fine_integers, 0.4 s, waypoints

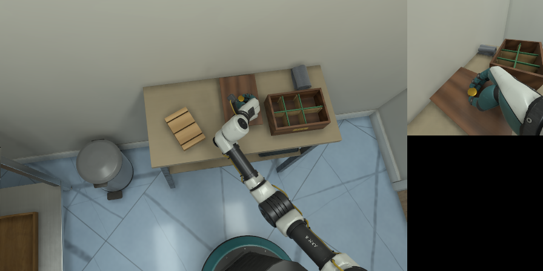R 706 -403 908, 64 -19 -74, -29 -96 0, 18, tips 13 30 124, 25 62 126, 6 63 125, -10 41 57, -21 41 51. Base. Camera 411 66 2083, 22 -21 -95, -62 -78 3
70636,-40330,90779,28092,-4161,10754,1772,1317,2980,12417,2459,6189,12619,635,6315,12507,-958,4139,5655,-2143,4123,5125,0,0,0

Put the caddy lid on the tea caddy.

70624,-40278,92902,28077,-4158,10769,280,1758,5176,11718,2202,4897,12198,628,5493,12134,-1039,4210,5599,-2107,4130,5103,0,-7,-3
